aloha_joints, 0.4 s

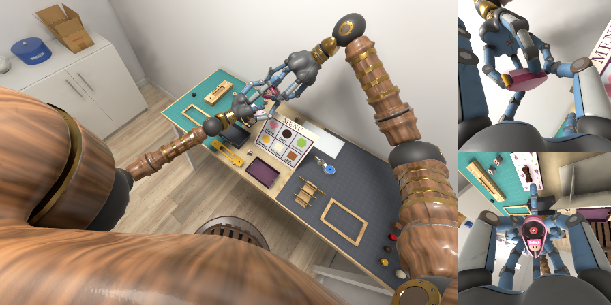R joints 28 62 -62 91 88 -94 -130, 692 21 268, -17 54 -82, -98 -14 11, 61, tips 0 -42 178, 38 0 178, 1 39 178, -40 -1 178. L joints 81 35 -111 114 -13 7 116, 686 35 253, 69 -69 23, -61 -72 -33, 72, tips 0 46 179, 144 0 159, 0 -46 179, -145 0 159. Torso joints 417. Camera 99 21 790, 44 15 -88, 32 -95 0
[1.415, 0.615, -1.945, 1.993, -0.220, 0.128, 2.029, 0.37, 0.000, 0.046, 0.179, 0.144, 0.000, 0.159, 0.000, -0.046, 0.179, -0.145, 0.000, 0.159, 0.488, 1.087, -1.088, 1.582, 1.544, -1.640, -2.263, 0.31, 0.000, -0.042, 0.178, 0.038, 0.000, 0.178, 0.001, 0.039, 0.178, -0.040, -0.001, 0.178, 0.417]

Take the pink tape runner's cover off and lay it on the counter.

[1.417, 0.614, -1.947, 1.994, -0.220, 0.127, 2.029, 0.33, 0.000, 0.042, 0.179, 0.146, 0.000, 0.158, 0.000, -0.041, 0.179, -0.146, 0.000, 0.158, 0.488, 1.087, -1.088, 1.581, 1.544, -1.640, -2.264, 0.24, 0.000, -0.019, 0.168, 0.006, -0.005, 0.162, -0.003, 0.006, 0.162, -0.006, 0.003, 0.160, 0.417]
